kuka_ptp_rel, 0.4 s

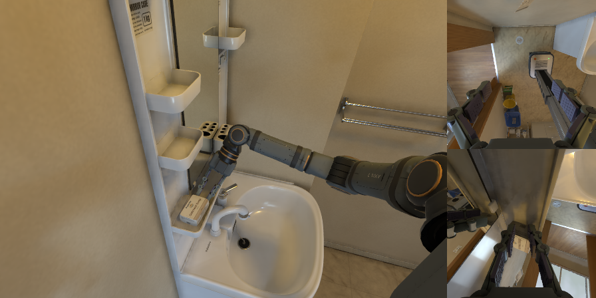R joints 15 46 79 77 -79 80, 555 -391 1108, 37 47 -80, -92 7 -38, 24. L joints 4 146 110 145 -77 12, 402 337 1432, 0 0 -100, 0 -100 0, 106. Torso joints 940. Camera 340 134 1743, 22 -75 -62, -96 -29 1

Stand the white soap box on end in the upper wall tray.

R: PTP_REL {A1 0.56, A2 1.54, A3 5.82, A4 -0.30, A5 -4.31, A6 9.43}
R: GRIP(64.3)
L: PTP_REL {A1 0.03, A2 -0.15, A3 -0.02, A4 -0.13, A5 -0.07, A6 0.03}
